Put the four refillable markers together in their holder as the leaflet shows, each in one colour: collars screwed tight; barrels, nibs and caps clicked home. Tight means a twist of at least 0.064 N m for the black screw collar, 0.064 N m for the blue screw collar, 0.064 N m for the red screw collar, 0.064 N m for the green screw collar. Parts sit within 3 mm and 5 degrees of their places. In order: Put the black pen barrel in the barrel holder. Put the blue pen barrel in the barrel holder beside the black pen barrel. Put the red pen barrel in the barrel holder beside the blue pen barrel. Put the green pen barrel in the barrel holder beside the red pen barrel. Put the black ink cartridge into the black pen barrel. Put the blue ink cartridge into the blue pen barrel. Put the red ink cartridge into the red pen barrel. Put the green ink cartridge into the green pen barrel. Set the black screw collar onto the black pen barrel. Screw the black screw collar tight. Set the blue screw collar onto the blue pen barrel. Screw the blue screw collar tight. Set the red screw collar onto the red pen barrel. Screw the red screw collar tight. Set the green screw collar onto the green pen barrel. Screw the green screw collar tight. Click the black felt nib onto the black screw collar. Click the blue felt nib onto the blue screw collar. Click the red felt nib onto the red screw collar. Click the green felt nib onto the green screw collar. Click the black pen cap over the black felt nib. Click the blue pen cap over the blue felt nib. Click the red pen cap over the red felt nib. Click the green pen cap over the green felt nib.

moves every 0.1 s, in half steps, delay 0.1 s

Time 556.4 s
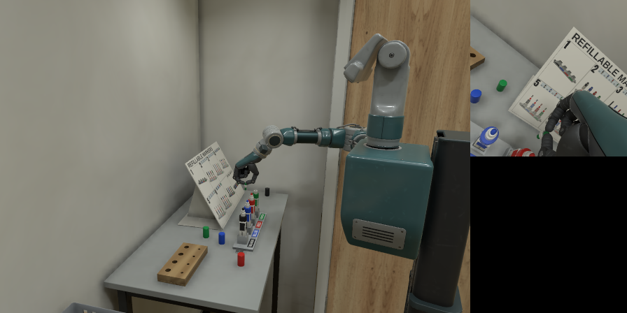C515 R513604558502600499403502525000t518535607i519553608m506545565r490543558l478541552e619558552

R552498581r499500499e543494490
R542518561i501495497m500500499l500500499
R525536534t500506497
R509534511i501494497r500501499l500501499
R503518501t501505497i501495497m500500499
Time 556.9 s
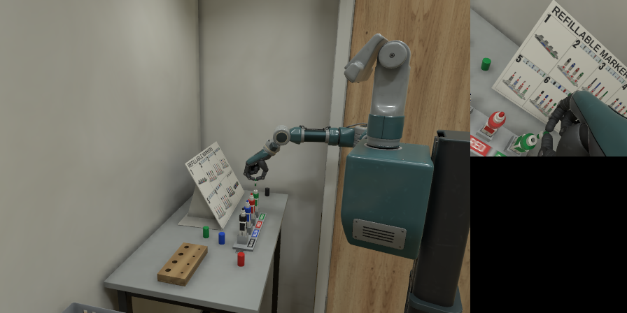C515 R521609572502600499403502525000t518535607i519553608m506545564r490543557l478541551e625558551

Rt501504498i501496498m500501500l501500500
R501498497i501496498m500500501r500499501l501499501
Rt500504498m500500502
R500500496503500501500
R501502495507500503500
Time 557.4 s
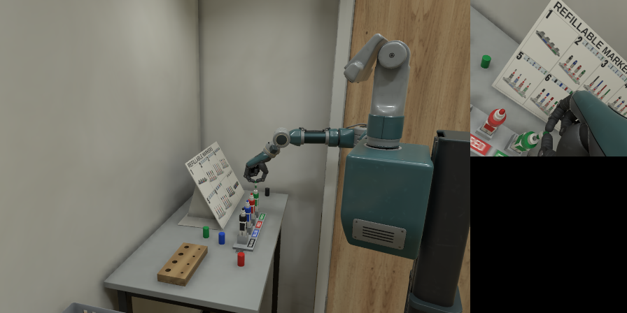C515 R521610572501600501403501525000t518535607i519553609m506545565r490542557l478541552e625558551

R503506493509500504500
R503506493512500504500
R500508493509500504500
R501508495
R501510497l500500501
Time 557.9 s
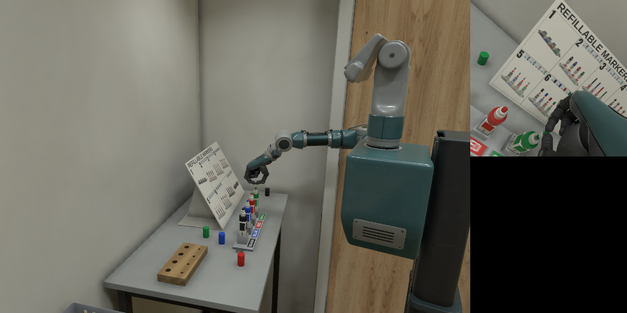C515 R522612572499600507403497525000t518535607i519553609m506545565r490542557l478541552e627558550

R501510497
R500508496
Rt501505498i501495497m500500499l500500499
R501500497
Rr500501499
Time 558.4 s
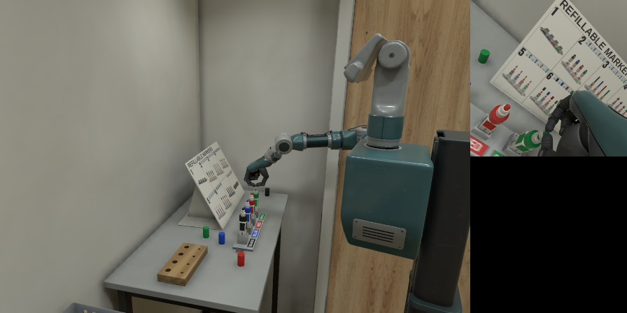C515 R521614572499600507403497525000t518535607i520553609m506545564r490542557l478541552e627559550

Rm500500499l501501499
R501502497
R499510498t500506497r500500499
R500516500m500500499
R500518500t501506497
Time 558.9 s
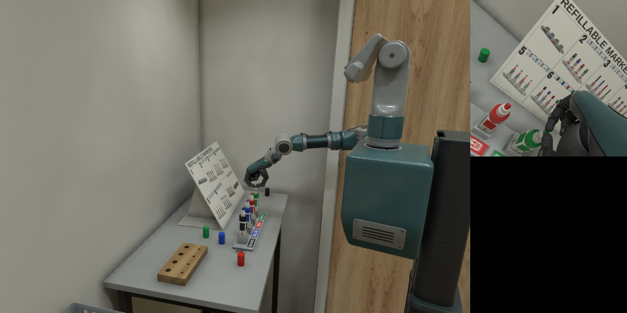C515 R521615572498600507403497525000t518535607i520553609m506545563r490543556l479542551e627559550

R500520500i500494496
R500528500t501507497i500493496
R500528500i501493497
R502526499i502492497
hold
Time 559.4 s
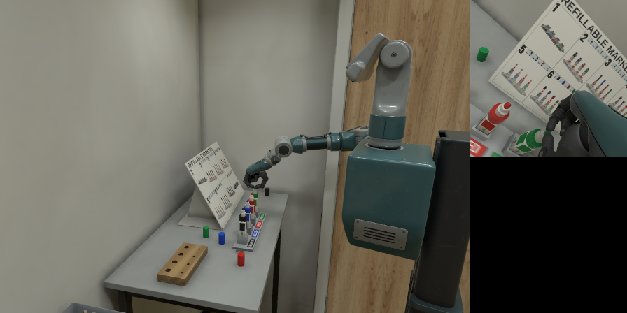C515 R521617573497600508403495525000t518535605i520554607m506545563r490543556l479542551e626560550

hold
hold
R502512496t500504499i499496499
R502502496t499500500i499500500
Rt500499500i500501500
R501500497t500498500i500502500
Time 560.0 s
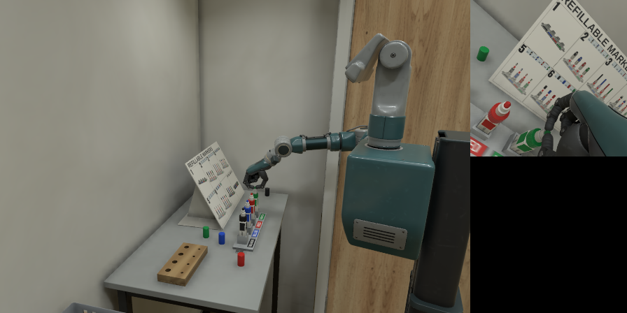C515 R521617573498600507403497525000t518535605i521554607m506545563r490543556l479542551e626560550

R502500496t500497500i500503500
R502496496t500496500i500503500
R502478496t499492501i499509500m500499504r500499502l500498502
R501460497t500495501i498508501m500499506r500498506l501497503
R500466496t500499501m500500507r500499505l500498505
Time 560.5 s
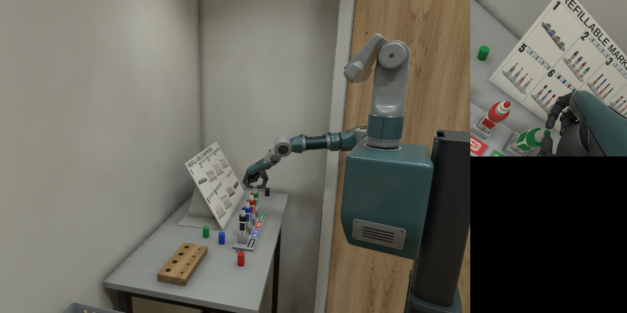C515 R521613573498600507403497525011t517527606i520563607m506544566r490541559l479540553e627559550

R500482496i498502501m500500506r500499503
R501494497m500500505r500500502l500500502
Ri499501500m500500504r500500502l500500502
Rm500500502r500500502
Rr500500502l501500502
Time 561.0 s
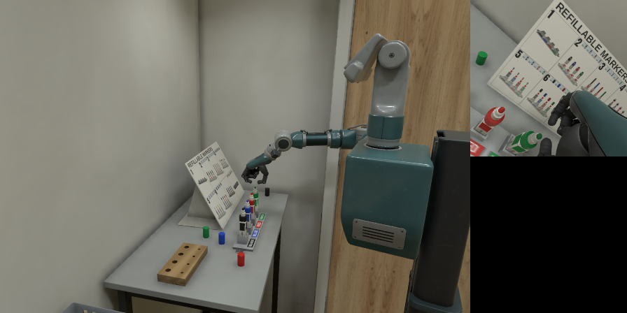C515 R521611573498600507403497525011t518529606i518565608m506544574r490541564l478539558e627559550

Rr500500502
Rt500497505i498504506
Rt500487514i497516515r500499501
Rt500475518i497531516r500499501
Rt500467512i499533508l500500501
Rt500473503
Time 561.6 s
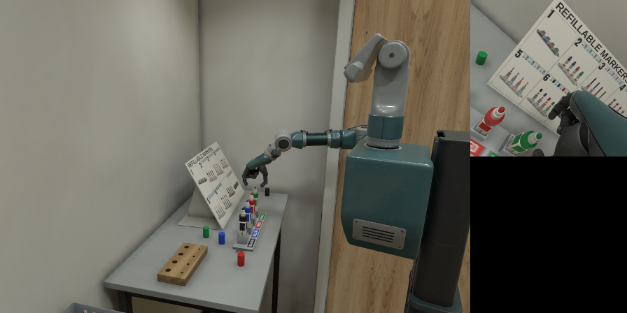C515 R521611573498600507403497525051t518504625i514596625m506544574r490540566l479539559e627559550

Rt498485499i501509498
Rt497493498
Rt498497499
hold
hold
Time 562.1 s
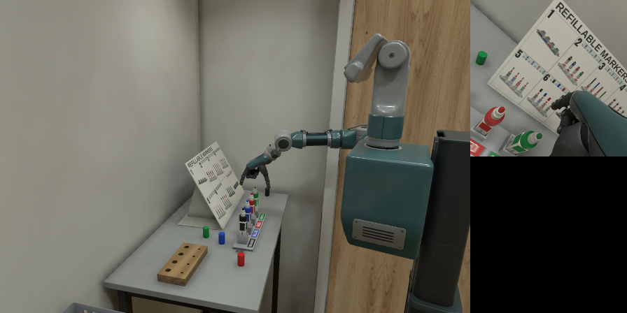C515 R521611573498600507403497525072t515488623i515605623m506544574r490540566l479539559e627559550

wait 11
R505494511500506500500t500508502i500491502
R512492530500514500500t500514502i500485502
R518500552498526501500t500516501i500483501
R523514568497534502500t500512500i500487500
R525524576497536502500t500510500i500488500
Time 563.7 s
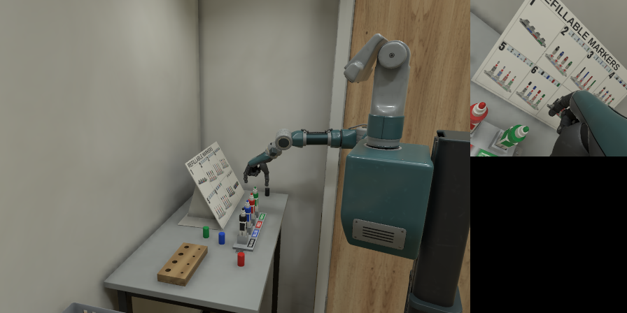C515 R524612583499600506409497541046t516504624i515587625m506544574r490540566l479539559e627559550

R526526578498536501500t500512500i500487500
R526524578498538501500t500513500i500489500
R526524578500538500500t500510500i500495500
R526522578500538500500t499500500i500498500e481498507
R526522578498538501500t500503499i501493499m500500499r500501499l500500499e475500506
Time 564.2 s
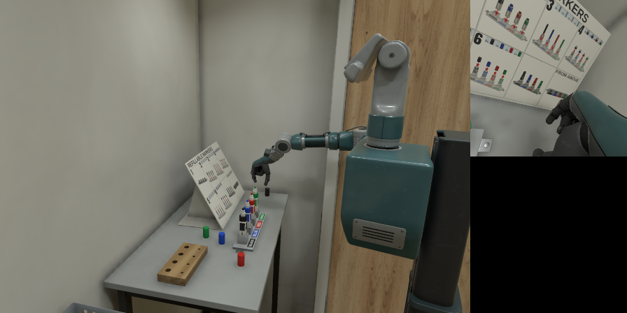C515 R531619606500600503430498571027t515517625i515574625m506544574r490540566l479539559e624560551

R526520580499538503500t500502500i500499500m500500501r500501500l500500501
R527526579500538500500t500504500i500497500m499500500l501500500
R526524578500538500500t500501500i499503500m500500501r500500501l500500501
R526524578499538498500
R525522576499536498500
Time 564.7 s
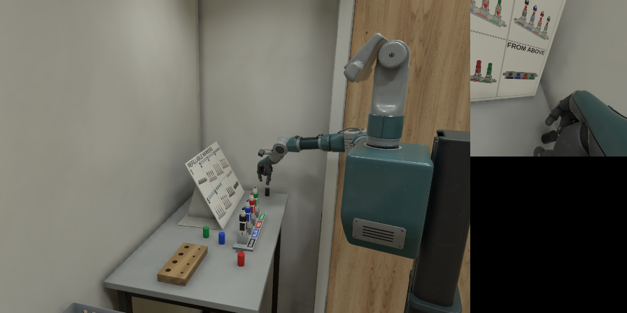C515 R538626627500600501457500590023t515521624i515573625m506544574r490541566l479539560e615563553

R524522570500534500500
R518526552500526500500
R513530532500516500500
R506520513502508499500
hold
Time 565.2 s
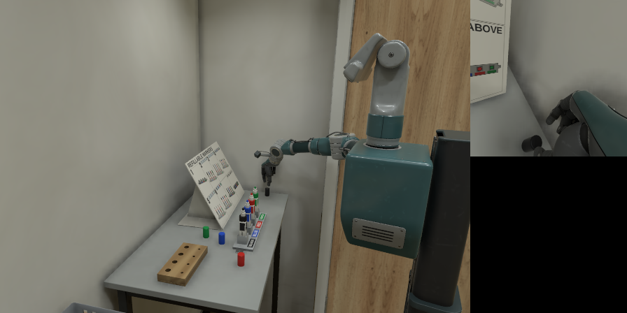C515 R541632638500600499473501596023t515520624i515573625m506544574r490541566l478539560e604567553

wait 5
R500496496
hold
hold
hold
R504512488
R507528481
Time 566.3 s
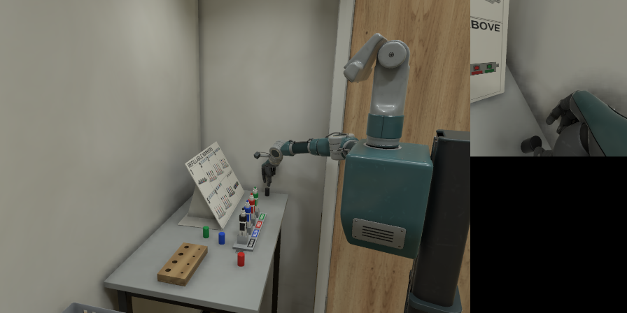C515 R541633637500600500473500596023t515520624i515573625m506544574r490541566l478539560e604567553

R510538485
R505536492
R502522496
R500506496
hold
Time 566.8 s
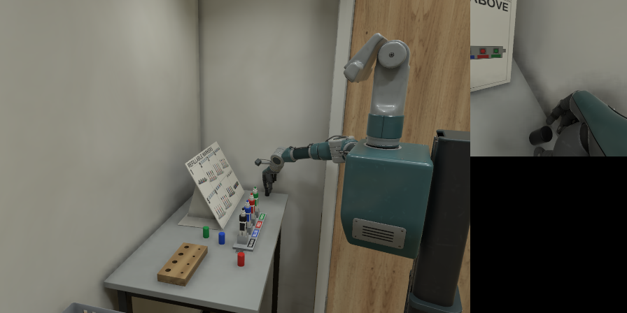C515 R542641636500600500473500596023t515520624i515573625m506544574r490541566l478539560e605569553

hold
hold
R500498496
Rt500505500i500496500
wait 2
Rt500504500i500497500
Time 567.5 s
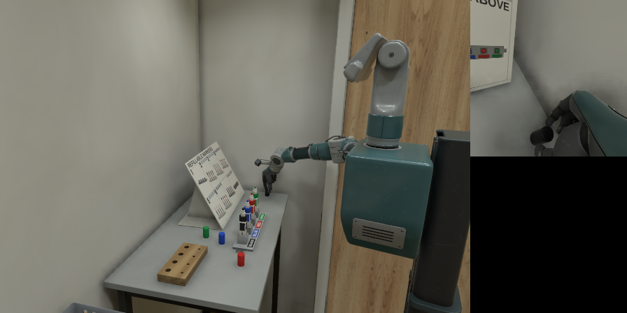C515 R542640636500600500473500596016t515526624i515569625m506544574r490541566l478539560e605569553

Ri500497500
Rt500503500i500497500
Rt500503500i500497500
Rt500504500i500497500
Ri500497500
Rt500501500i500496500
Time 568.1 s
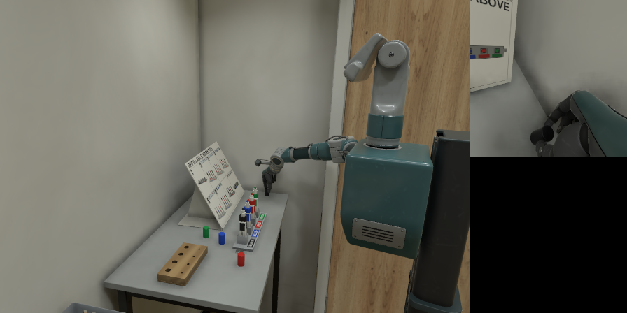C515 R542640636500600500473500596010t515530624i515566625m506544574r490541566l478539560e605569553

Rt500503499m500500499r500500499l500500499
Rt500509497i501492497m500500497r500500497l501500497
Rt501514496i502488496
Rm500500497r500500497l501501497
R502484496t501513496i502488496m500500497r500500497l501500497e498490501
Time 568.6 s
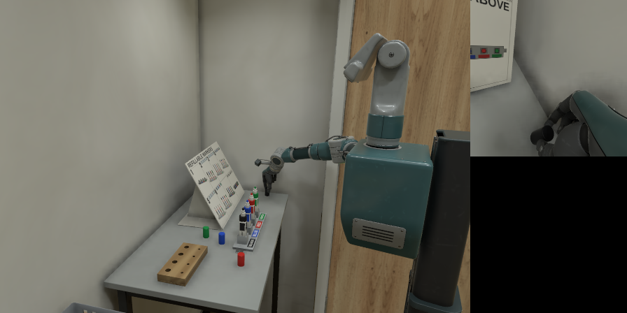C515 R542640636501600500473500596008t515531624i515564625m507544571r490541563l479540557e605569553

R501458495m500500497
R499426491m500500497r500500497l500500498
R497402483500498500500i502488497m500500497r500500497l500500498
R494392471500494500500
R489392460500492500500m500500497r500501497l500501498
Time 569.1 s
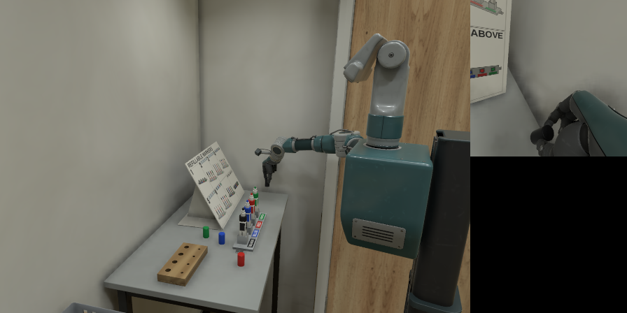C515 R541622633500600500471500596008t516532624i516565625m507544567r491540559l479539553e611562553

R485402444500490500500
R480412428498488501500m500500497
R475428412497484499500i501487496m500501498r499501499l500501499
R471444403499482498500
R469460395499480498500
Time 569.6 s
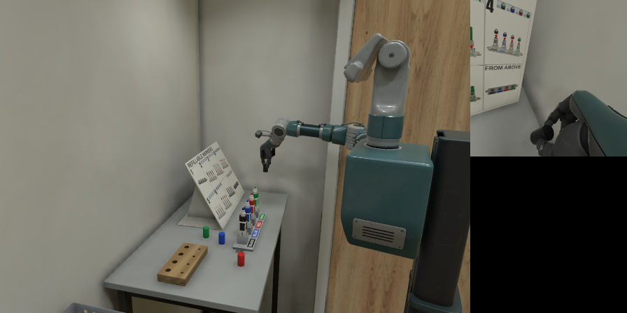C515 R536601614500600501460500592008t516532624i515565625m507545563r490542557l478541551e620557552

R468472390498478501500r500501499l500501499e520490497
R466482387497478499500e515492498
R465490385497478499500e509496499
R465496385497478499500e503500501
R466494387497480499500e497500502
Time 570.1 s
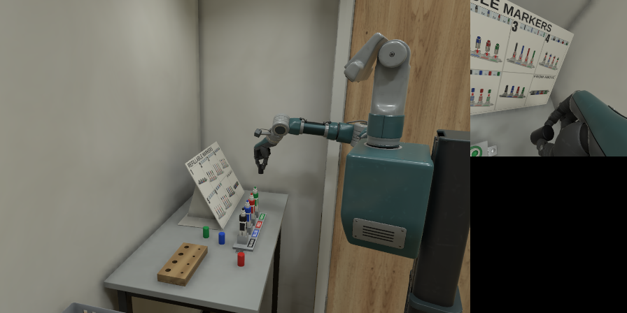C515 R528596586501600500443500583008t516532624i515565625m507545563r490543556l478542551e624556551

R466494387499480498500e489500502
R465494385500478500500e484500505
R466494387498478501500e480498505
R468494386497478499500e470498504
R468494386499478498500e462498507
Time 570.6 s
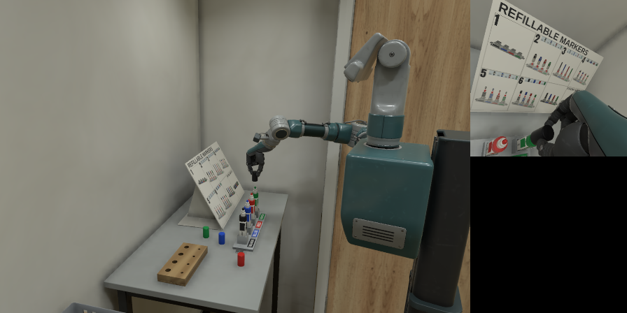C515 R519595558501600500429500570008t516532624i515565625m507545563r490543556l478542551e619555552

R466494387499478498500e458498507
R467492389498480501500e449492505
R467494389500480500500
R468500390500480500500
R471512394499480498500
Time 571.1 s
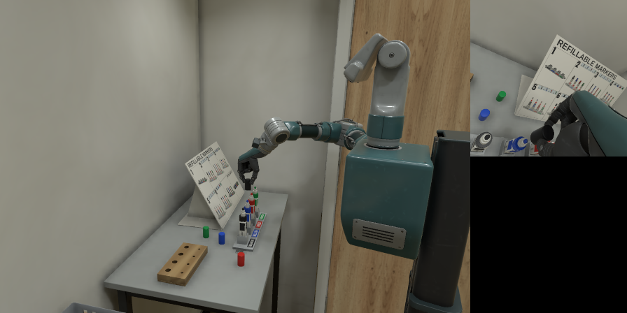C515 R510594529501600501417500556008t516532624i515565625m507545563r490543556l478542551e604554554

R477526416497484499500
R486540450498490501500
R496538479
R502520492500498500500
R502506496
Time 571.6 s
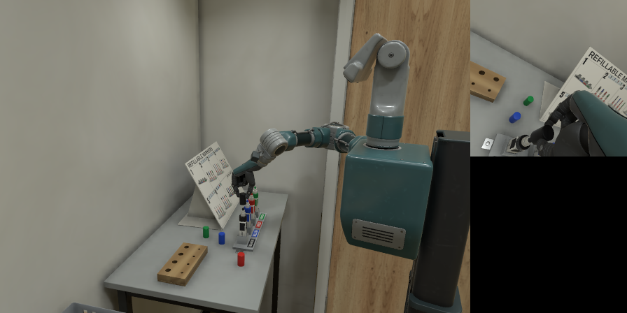C515 R507602517501600500413501549008t516532624i515565625m507545563r490543556l478542551e596557554

Rt500511497i502486496
hold
hold
hold
R500498500
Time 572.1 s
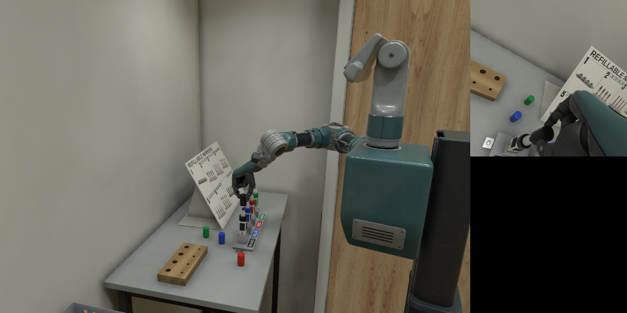C515 R507602517501600500413501549008t515531624i515564625m507545563r490543556l478542551e596557554

hold
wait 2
R501502497
R502504496
R502508496501500502500
R501508495
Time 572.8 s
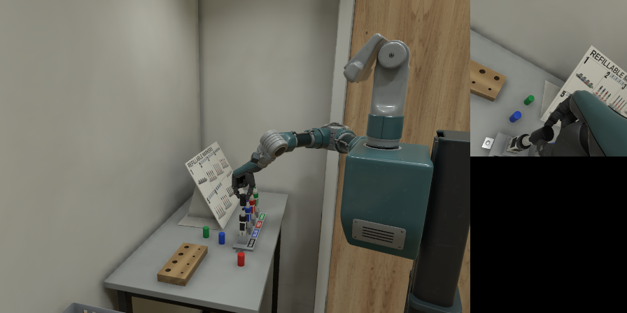C515 R507603518501600500413501549008t515531624i515564625m507545563r490543556l478542551e596558554

R501508495499500503500
R500508496499500503500
R501510497
R501510495
R501510495
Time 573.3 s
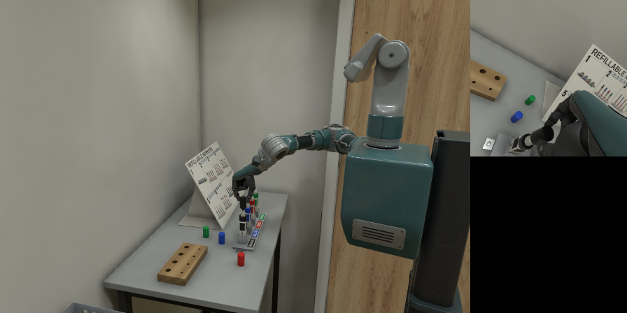C515 R507606517500600500413500549008t515531624i515564625m507545563r490543556l478542551e597559554

R501508497
R501510497
R501510497
R501510497
R501510497
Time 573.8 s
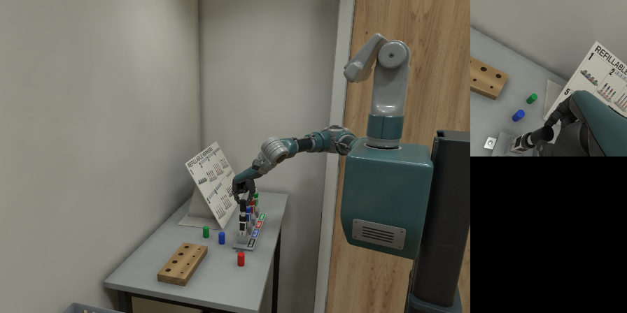C515 R507608517500600500413500549008t515531624i515564625m507545563r490543556l478542551e597560554

R501510497
R501510497
R501508497
hold
hold
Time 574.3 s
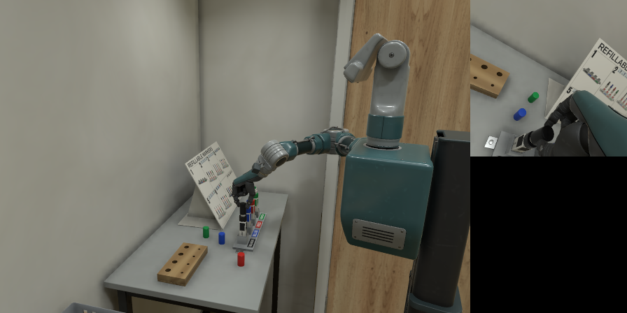C515 R507611517500600500413500549008t515531624i515564625m507545563r490543556l478542551e597561554

hold
Rt502520493i504480492l500500501
R501500497t503528489i505473488
R501506497i505472488
R502512496t503529488e505498501
R502516496l501500500
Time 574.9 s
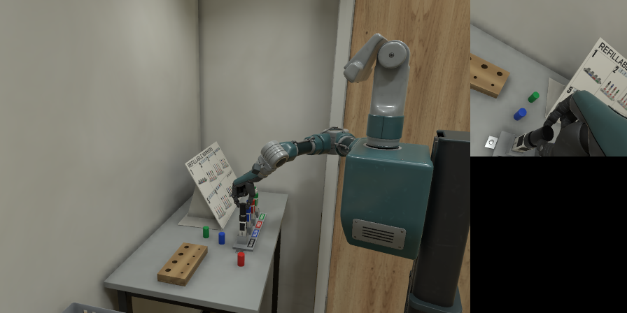C515 R507612517499600500413499549008t515532624i516563624m507545563r490543556l478542551e597561554

R502516496
R502516496500500500500
hold
hold
R501504497t503521492i504479492
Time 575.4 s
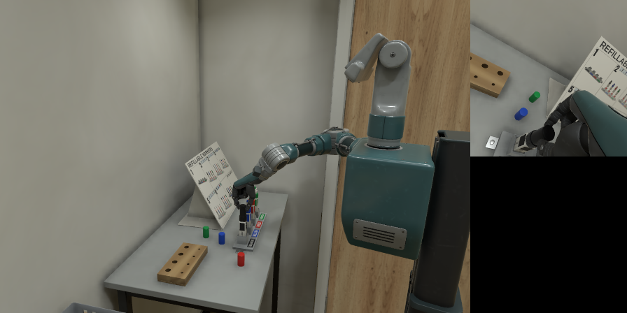C515 R507613517498600500413498549007t515532624i515563625m507545563r490543556l478542551e597562554

R501498497t501507498i501492498
Rt500499500i499500500
R502500496i499501500
Rt500499500i500502500
R502494496t500499500i500502500
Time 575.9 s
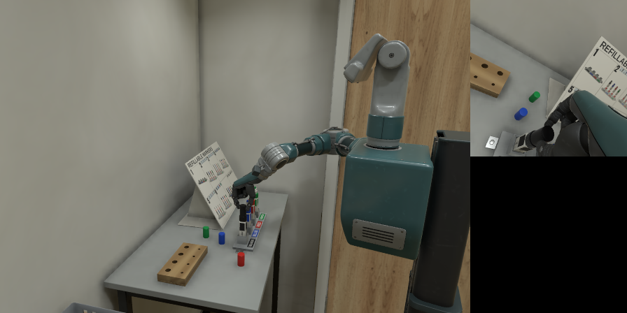C515 R507612517499600500413499549011t515530624i515566625m507545563r490543556l478542551e597561554

R501472497t500493500i500506500m500500502r500499501l500499501
R499450498500498500500t500491500i500509500m500499505r500497503l500500503
R495444499500486500500i500507500m500500506r500498506l500499504
R487454498500474500500i500502500m500500506r500499504l501498506
R484474500500466500500m499500506r500500503
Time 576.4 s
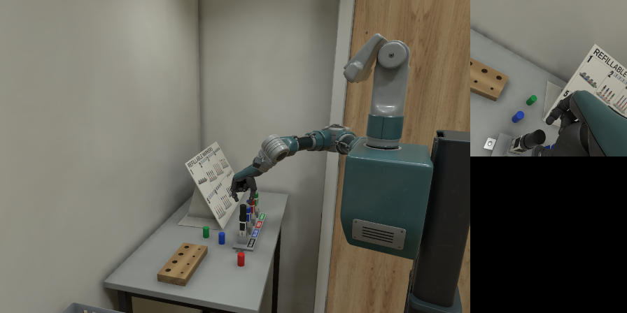C515 R506602517499600500409499541024t515521624i515574625m507544569r490540561l478541556e598558554

R484494500500462500500m499499505r500500502l500500502
R484504500500460500500r500500502l500500502
R484506500501462502500r500500502
R485504498501462502500r500500502e504496500
R485504498500462500500r500500502l501499501
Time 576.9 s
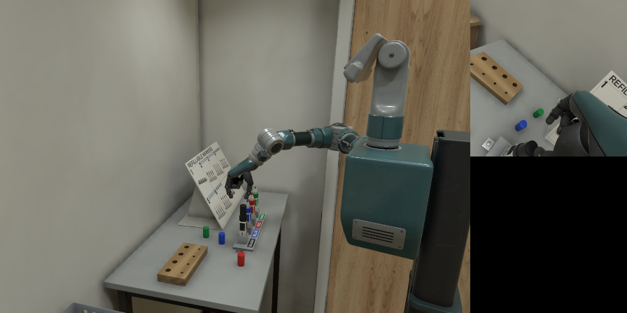C515 R502602518499600500400499508023t515520624i515573625m506543574r490540564l478540559e600558554

R483504499500462500500r500500502
R483506499500462500500
R484506500500460500500
R486504499500460500500
R486504499500462500500
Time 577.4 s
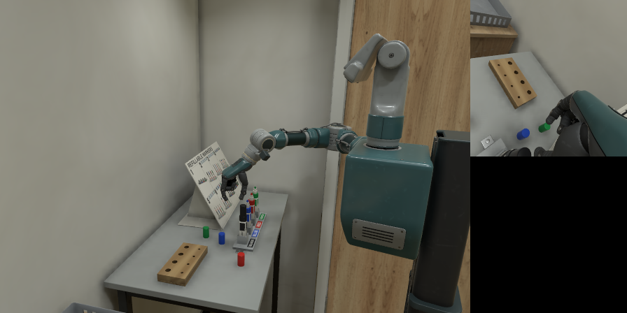C515 R498604518500600500403500476023t515520624i515573625m506543574r490540566l479539560e597558554

R485506498500462500500
R483506499500462500500
R483504499500460500500
R484504500500460500500
R486506499500460500500e469506495
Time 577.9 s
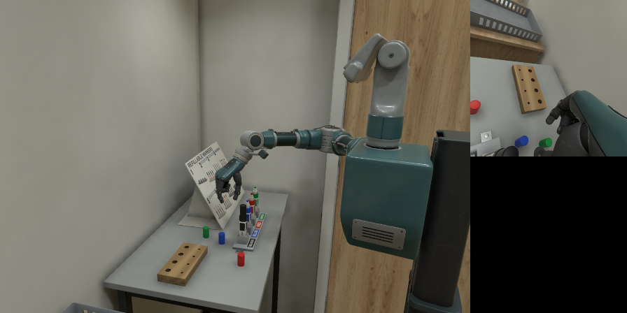C515 R493605519500600500419500441023t515520624i515573625m506543574r490540566l479539560e590561553

R484510500500462500500
R483518499501462502500
R485540498500462500500
R486562499500464500500
R490586499500472500500
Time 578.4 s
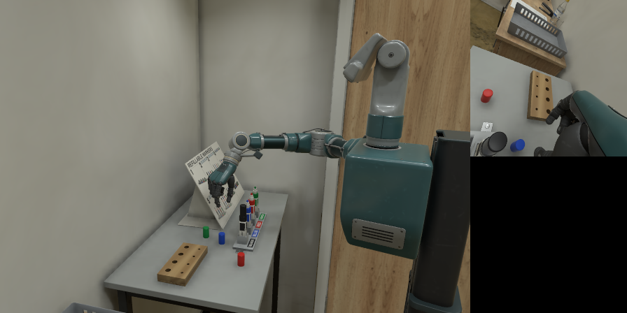C515 R489612519500600500441500419023t515520624i515573625m506543574r490540566l479539560e580566551

R495596499500482500500e478540487
R499584498500490500500e485530490
R499562498
R501532497
hold
